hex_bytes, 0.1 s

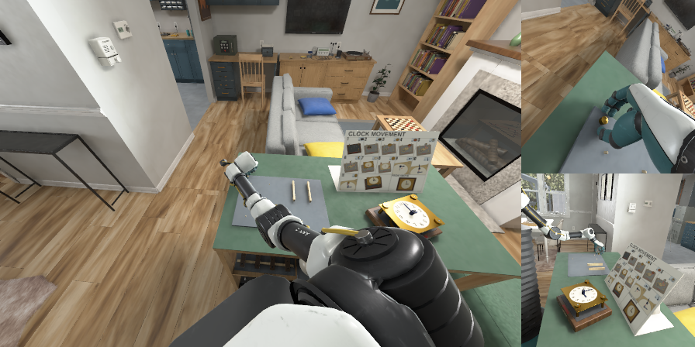R -72 675 634, -1 100 0, 5 0 100, 26, tips 15 27 124, 24 67 125, 6 68 125, -10 40 66, -21 39 60. Base. Head -35 46. Camera 698, 0 72 69, 100 0 0

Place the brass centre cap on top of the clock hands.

8008008008027F180ED0F7FF8218008007E68008007E0800800800800800800800800800800800800
